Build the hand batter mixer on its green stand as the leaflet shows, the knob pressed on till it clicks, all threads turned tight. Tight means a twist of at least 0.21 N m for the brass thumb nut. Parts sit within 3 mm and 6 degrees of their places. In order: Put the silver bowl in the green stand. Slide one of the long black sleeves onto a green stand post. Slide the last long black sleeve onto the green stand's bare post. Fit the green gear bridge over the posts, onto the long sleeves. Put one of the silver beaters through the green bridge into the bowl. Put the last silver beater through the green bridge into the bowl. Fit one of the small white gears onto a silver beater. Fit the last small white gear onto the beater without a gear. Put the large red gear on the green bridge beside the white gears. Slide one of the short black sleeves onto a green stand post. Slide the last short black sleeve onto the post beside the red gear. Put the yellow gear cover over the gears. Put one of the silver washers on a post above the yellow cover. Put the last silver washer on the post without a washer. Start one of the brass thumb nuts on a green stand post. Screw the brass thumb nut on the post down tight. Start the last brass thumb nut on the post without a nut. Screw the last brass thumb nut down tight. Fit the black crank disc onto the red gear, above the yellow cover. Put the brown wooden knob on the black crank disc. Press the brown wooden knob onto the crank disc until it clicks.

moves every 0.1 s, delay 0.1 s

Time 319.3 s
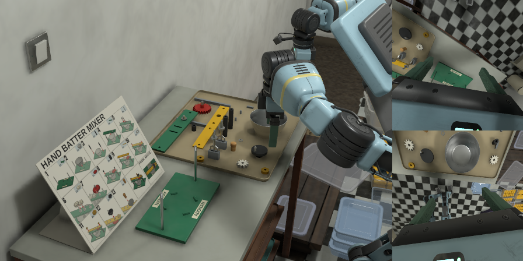C532 R588704659500600500507500600110e655649698 L553698562500600500492500400110e581656492

hold
R500499500 L500501500
R500496500e501495499 Le500498499
R500491500e502490498 L500501500e500496499
R500488500e502486498 Le499493499
R500486500e502483498 Le499492498
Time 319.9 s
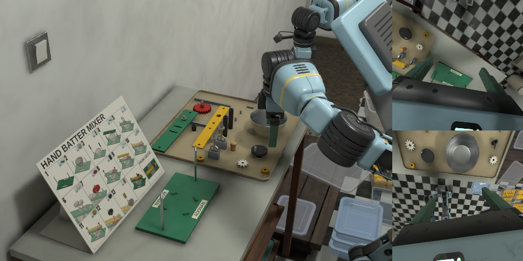C532 R588702659500600500507500600110e655647697 L553698562500600500492500400110e581655491

R500483500e502480498 L499501500e500490498
R501481500500500500500e502479498 Le500489498
R501480500e503477498 Le500488499
R500480500e502476498 Le500488499
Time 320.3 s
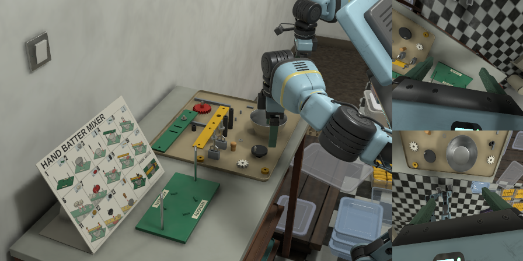C532 R588695659500600500507500600110e656639697 L552699562500600500492500400110e581651491

R500481500e501475498 Le501487500
R499482500e502476497 Le502487500
R499485500e501480497 L500500500e502489500
R500488500e501484498 Le502491501
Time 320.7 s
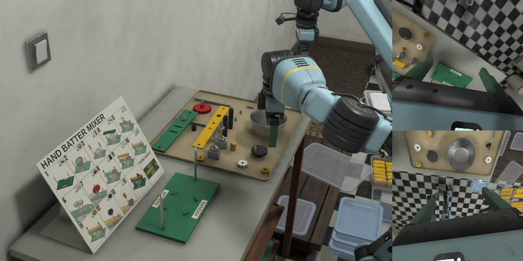C532 R588687659499600500507500600110e656628695 L552699562500600500492500400110e582645491

R500491500e501488499 L500498500e502492501
R500496500e499493500 Le501495500
hold
hold
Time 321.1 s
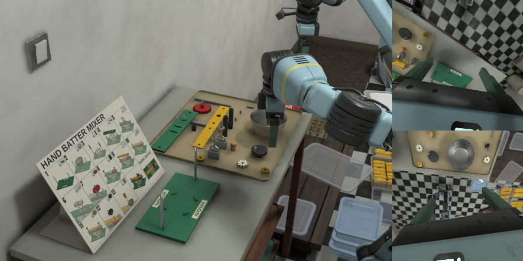C532 R588683659500600501507499600110e656623695 L553699562500600500492500400110e582642491

R500500500
hold
hold
B500499499
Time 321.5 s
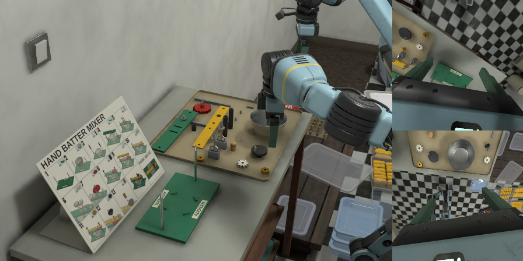C532 R588683659500600500507500600110e656623695 L553699562500600500492500400110e582642491

B503496491
B508491478
B514484462
B519478449
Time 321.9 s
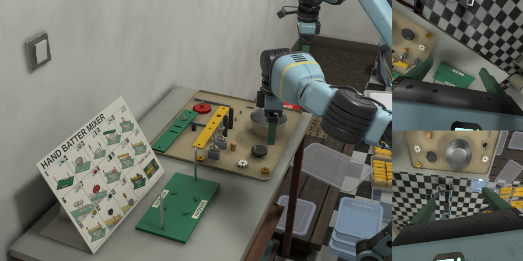C532 R589682661499600501509499600110e659623697 L552698565500600500491500400110e579642495

B522473439
B524470432
B525468428
B525468428
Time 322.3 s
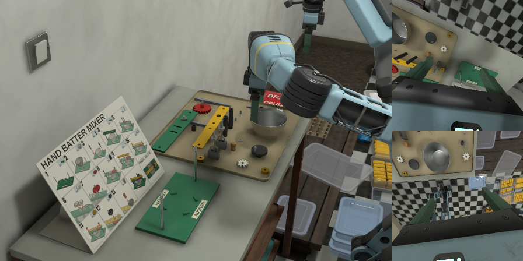C532 R600683689500600501527500596110e674623710 L546699602500600500472500404110e561642525

B523470431
B521473438
B518477447
B514482459
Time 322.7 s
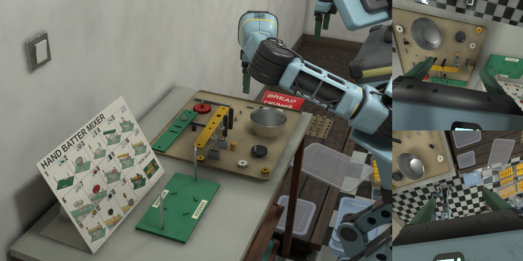C532 R619683717500600500546500589110e696623722 L548699642500600500453500412110e546642565

B509489473
B504496488
B501499498
B501500500
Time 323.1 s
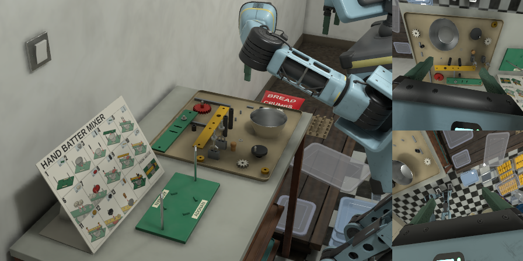C532 R629683727500600500554500584110e706623725 L551699660500600500445500416110e543642582

B501499497
B502498494
B503497493
B503496492
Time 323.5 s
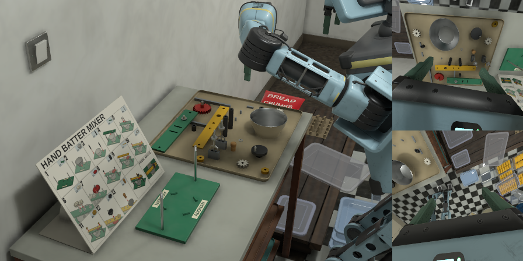C532 R629683727500600501555500584110e707623725 L551698660500600500445500417110e543642583

B504496491
B504495489
B504495488
B505494487
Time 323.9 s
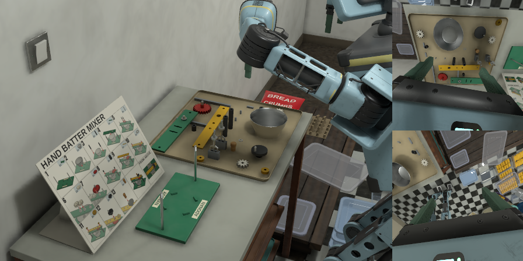C532 R632683730500600501557500582110e710623726 L553698665500600500443500418110e542642589

B506494486
B506494485
B505494484
B506493483
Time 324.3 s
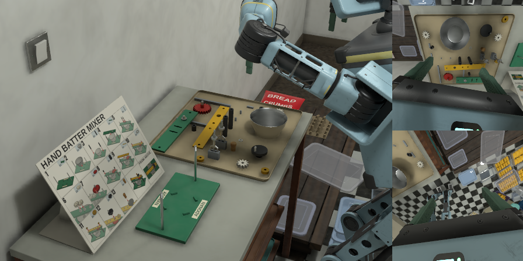C532 R637683734500600501560500580110e714623728 L555698672500600500440500420110e541642597

B506493483
B506492483
B506492483
B507493482
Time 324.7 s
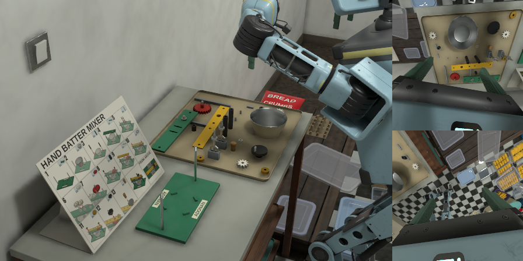C532 R643683739500600501564500577110e720623729 L558698681500600500436500423110e541642607

B507493482
B507493482
B506492483
R500500500 B506493483
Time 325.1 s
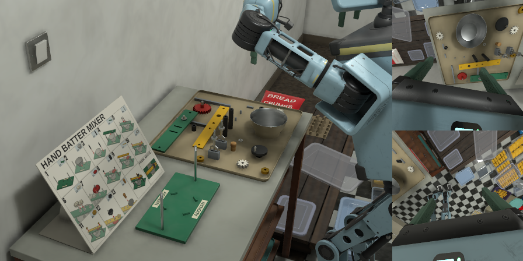C532 R650683745500600501568500573110e726623730 L562698692500600500431500427110e540642618

B506493484
B506493484
B505494485
B505494486
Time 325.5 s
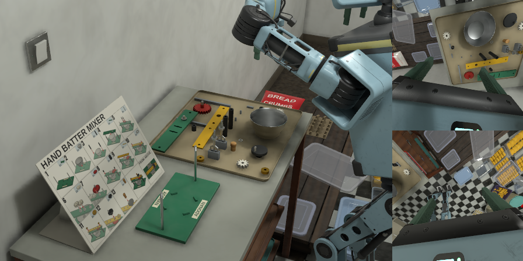C532 R657683749500600501572500569110e732623730 L567698701500600500428500431110e541642628

B505494487
B505495488
B504496489
B503496491
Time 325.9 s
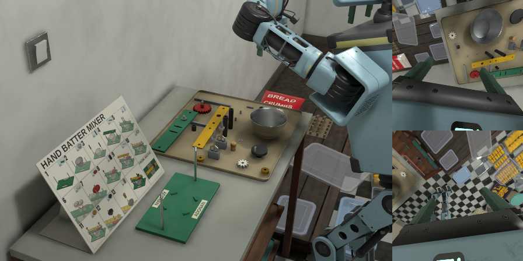C532 R662683752500600501574500567110e737623731 L570698707500600500425500434110e542642636

B503497492
B502497494
B502498495
B501498496
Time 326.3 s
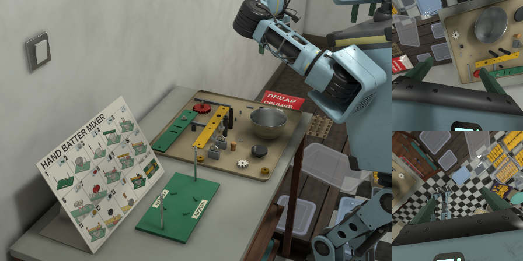C532 R666683754500600501576500565110e740623731 L572698712500600500423500436110e542642641

L500500500
hold
hold
hold
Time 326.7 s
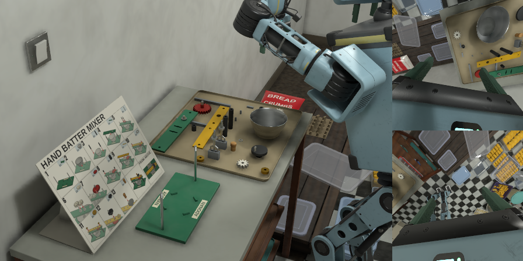C532 R667683755500600501577500564110e741623731 L574698714500600500423500436110e543642642

hold
hold
hold
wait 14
L498498497500495500500
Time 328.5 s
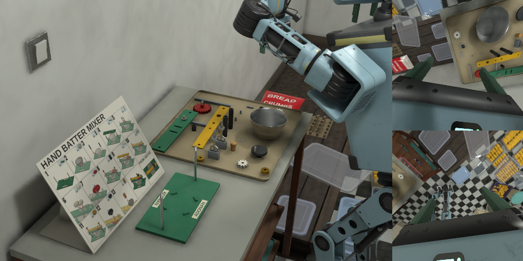C532 R667683755500600501577500564110e741623731 L574698714500600500423500436110e543642642

L495499492499488501460
L491509486498478502460
L488521481497470502460
L485527478496466502460
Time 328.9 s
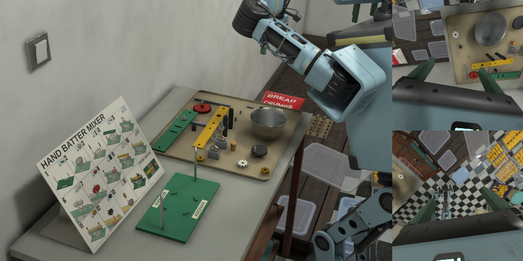C532 R667683755500600501577500564110e741623731 L571700710498600499436498424096e541641640

L485527477496465502460e491502487
L486527478496465501461
L487527478496464501500
L487529477495464500500
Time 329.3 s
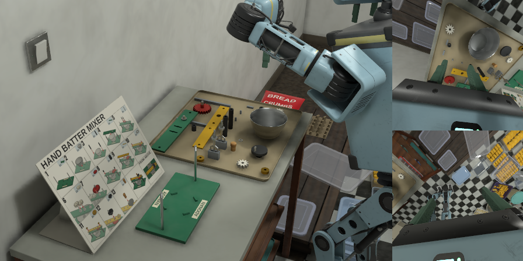C532 R667683755500600501577500564110e741623731 L565711701498600492482492402041e537643635

L487528477496464499500
L487527478496465499500e489508484
L487527478496465499500e490508484
L488527478496464498500e490510483
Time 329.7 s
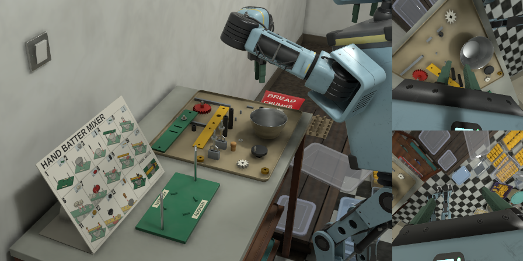C532 R667683755500600501577500564110e741623731 L559723691505599486534486407030e532647628

L488528478496464497500
L488526480497466497500
L489526482498469497500
L491523486499475498500
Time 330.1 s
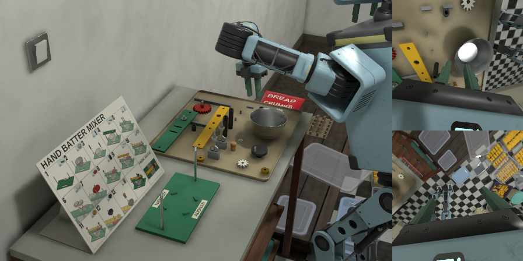C532 R667683755500600501577500564110e741623731 L555734683515598486572480433030e527653620

L494520490499483499500
L497515495499491499500
L499510499
L499505500
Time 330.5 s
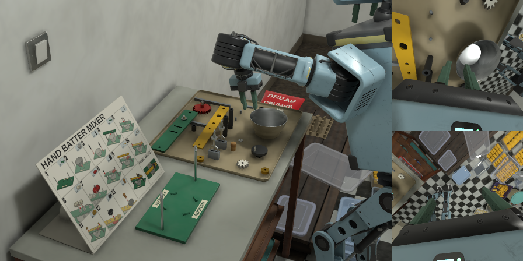C532 R667683755500600501577500564110e741623731 L551743677522597490589476460030e525658614

hold
L500500500
hold
hold
L502506498
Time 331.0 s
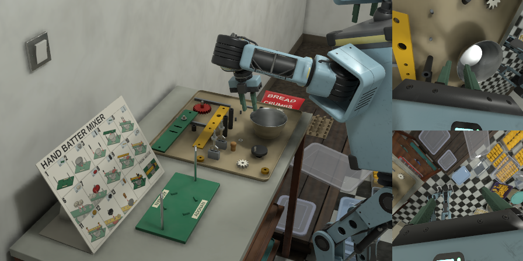C532 R667683755500600501577500564110e741623731 L551745677522597490589476461030e525658614

L504513497e500502502
L505518497501500501500e500505503
L504517498e499511502
L503514498500500500500e498514499
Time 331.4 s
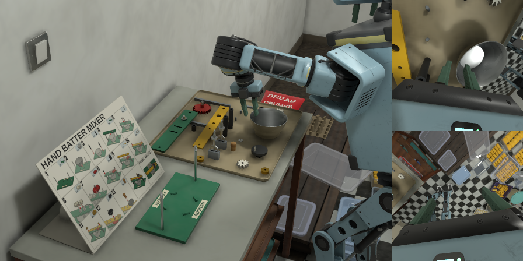C532 R667683755500600501577500564110e741623731 L553751676521597491589477461030e525660615

L501510499e498512498
hold
L500501500
hold
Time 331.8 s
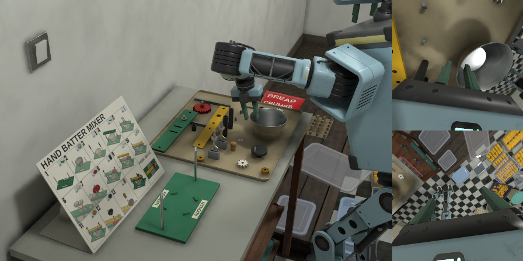C532 R667683755500600501577500564110e741623731 L553754676522597490589476461030e524664615

L501500500500500500470
hold
L500500500
hold
